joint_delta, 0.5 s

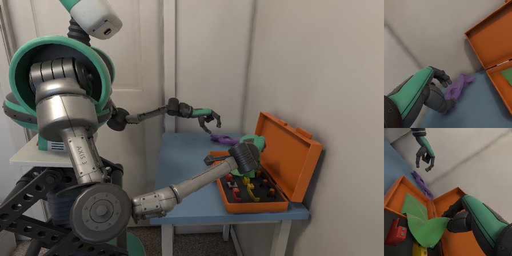R joints 22 42 -13 99 -83 38 107, 594 -192 859, 59 34 -73, 33 73 60, 0, tips 14 36 126, 24 49 125, 6 50 127, -10 41 60, -22 40 54. L joints 25 29 -32 119 -11 -59 51, 582 123 863, 54 -7 -84, -84 -4 -54, 36, tips 15 -21 124, 24 -72 125, 6 -72 125, -10 -40 66, -21 -40 59. Torso joints 202. Base. Camera 187 -756 1175, 29 90 -31, 95 -30 3

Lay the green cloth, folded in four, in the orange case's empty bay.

R604526377527277517696501t502513496i498496499m499494497r500500500l501500499 Lt500499500m500499500r500500500l500500499 B500500500
